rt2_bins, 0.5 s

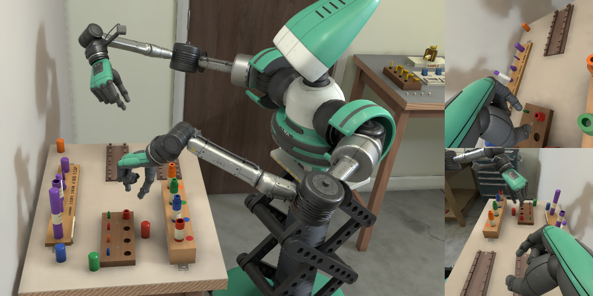R 530 -270 186, -48 31 -82, 53 85 0, 21, tips 15 22 124, 15 72 126, 7 43 74, -10 40 66, -22 39 60. L 612 45 103, 17 3 -98, -46 88 -5, 13, tips 15 -27 124, 15 -67 125, 6 -43 73, -10 -40 65, -22 -40 57. Base. Camera 956 1001 843, -45 -73 -51, -88 47 9

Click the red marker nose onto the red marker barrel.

0 128 128 128 128 128 128 200 128 128 128 128 128 128 128 128 128 128 128 128 128 128 128 138 120 92 128 128 128 220 128 128 128 128 127 128 128 128 128 128 128 128 128 128 129 128 128 128
